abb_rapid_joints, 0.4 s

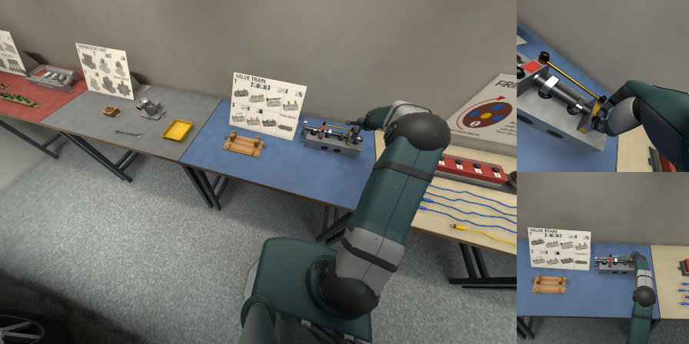R joints 11 48 78 15 0, 754 -115 139, 2 0 -100, 98 -19 2, 2, tips 15 34 125, 17 57 125, 7 45 70. Torso joints 702. Base. Camera 8 191 780, 52 14 -84, 26 -97 0
MoveAbsJ [10.6,48.0,78.4,15.1,0.2], vmax, fine, tool0;
g_MoveTo 2.0;
Set_thumb [14.8,33.9,125.0];
Set_index [17.0,56.7,125.3];
Set_middle [6.7,45.1,69.8];
Set_torso [702.1];
Set_base [0.0,0.0,0.0];

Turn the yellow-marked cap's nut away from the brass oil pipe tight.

MoveAbsJ [10.6,48.0,78.5,15.1,0.2], vmax, fine, tool0;
g_MoveTo 7.9;
Set_thumb [9.5,30.9,125.1];
Set_index [22.8,60.7,125.3];
Set_middle [6.7,45.0,69.0];
Set_base [-0.2,0.0,0.0];
